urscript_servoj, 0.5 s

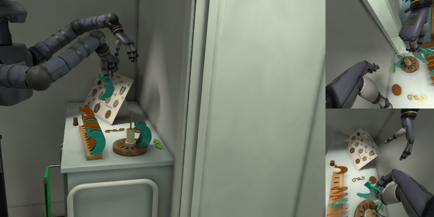R joints 91 21 -63 83 97 -78 -12, 546 25 1296, 1 5 -100, 25 97 5, 2, tips 15 39 124, 24 56 125, 6 56 125, -11 42 56, -22 42 51. L joints 137 47 -118 89 116 -62 7, 580 220 1362, 1 0 -100, -87 50 -1, 96, tips 15 12 123, 21 -106 124, 4 -106 125, -13 -107 122, -28 -104 102. Torso joints 829. Base. Camera 961 -1422 1592, -9 95 -28, 99 11 5
servoj([1.5897, 0.3579, -1.1013, 1.4442, 1.6883, -1.3636, -0.2178]) # right
rq_move(251) # right
set_thumb([0.015, 0.039, 0.124]) # right
set_index([0.024, 0.056, 0.125]) # right
set_middle([0.006, 0.056, 0.125]) # right
set_ring([-0.011, 0.042, 0.056]) # right
set_little([-0.022, 0.042, 0.051]) # right
servoj([2.3886, 0.8163, -2.0597, 1.5495, 2.0159, -1.0827, 0.1286]) # left
rq_move(0) # left
set_thumb([0.015, 0.012, 0.123]) # left
set_index([0.021, -0.106, 0.124]) # left
set_middle([0.004, -0.106, 0.125]) # left
set_ring([-0.013, -0.107, 0.122]) # left
set_little([-0.028, -0.104, 0.102]) # left
set_torso([0.829])
set_base([0.000, 0.000, 0.0000])

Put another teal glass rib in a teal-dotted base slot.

servoj([1.6882, 0.4076, -1.2353, 1.2685, 1.3875, -1.2847, 0.2484]) # right
rq_move(254) # right
set_thumb([0.017, 0.051, 0.120]) # right
set_index([0.023, 0.050, 0.124]) # right
set_middle([0.005, 0.050, 0.122]) # right
set_ring([-0.010, 0.042, 0.056]) # right
servoj([2.3875, 0.8169, -2.0604, 1.5501, 2.0152, -1.0817, 0.1284]) # left
set_base([0.000, 0.000, -0.0004])
